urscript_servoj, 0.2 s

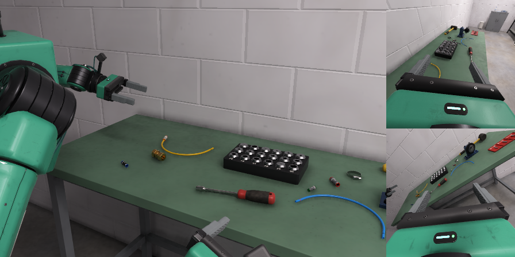R joints -39 24 78 113 -61 78 -35, 253 -615 1045, 91 36 -20, 26 -88 -41, 110. L joints 54 72 -68 142 21 -23 -133, 476 133 1087, 63 -74 -23, -78 -62 -13, 101. Torso joints 656. Camera -70 -900 1395, 56 75 -35, 80 -60 -1
servoj([-0.6773, 0.4156, 1.3658, 1.9733, -1.0597, 1.3570, -0.6085]) # right
rq_move(0) # right
servoj([0.9352, 1.2509, -1.1881, 2.4808, 0.3666, -0.3997, -2.3260]) # left
rq_move(21) # left
set_torso([0.656])

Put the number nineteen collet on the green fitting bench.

servoj([-0.6770, 0.4162, 1.3652, 1.9725, -1.0599, 1.3567, -0.6085]) # right
servoj([0.9817, 1.1061, -1.2116, 2.4139, 0.3908, -0.5458, -2.3291]) # left
rq_move(40) # left
